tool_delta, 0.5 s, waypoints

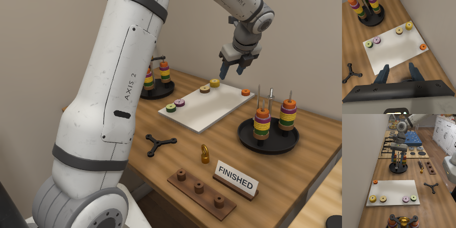R 160 351 795, -18 87 46, 93 0 36, 54. Base. Camera 1393, -6 52 85, 99 11 0

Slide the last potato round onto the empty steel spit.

R612509657514501476500 B500500500
